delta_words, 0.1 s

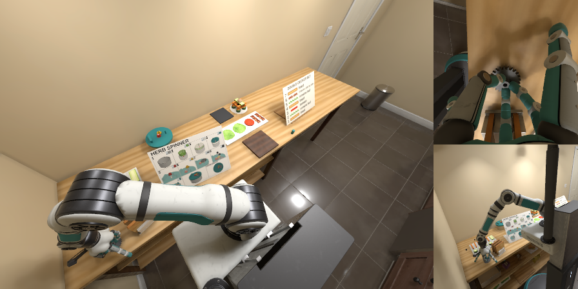R -494 866 78, -1 100 0, 10 0 99, 12, tips 0 -14 146, 102 -33 138, 8 11 146, -8 12 146, -104 -34 137. Base. Camera 1739, 0 79 62, 100 0 0

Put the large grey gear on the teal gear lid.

R left 1 up 15 away 3 ccw 1 close 12t500509495i496501503m496495497r504494496l504501503 B500500500
